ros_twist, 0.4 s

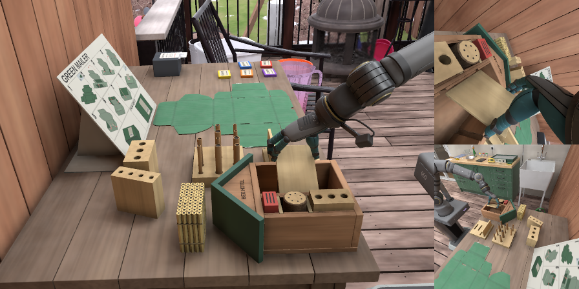R 555 109 973, 3 -38 -93, 100 1 3, 75, tips 13 -7 104, 18 80 105, 4 81 105. Base. Camera 706 812 1400, 1 -87 -49, -100 1 -3

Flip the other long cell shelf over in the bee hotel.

twist: {linear: {x: 0.001, y: 0.001, z: 0.056}, angular: {x: 0.00, y: 0.00, z: 0.00}}
gripper: {position: 0.060}
thumb: {thumb_x: 0.000, thumb_y: 0.000, thumb_z: 0.000}
index: {index_x: 0.000, index_y: 0.000, index_z: 0.000}
middle: {middle_x: 0.000, middle_y: 0.000, middle_z: 0.000}
cmd_vel: {linear: {x: 0.000, y: 0.000}, angular: {z: 0.000}}
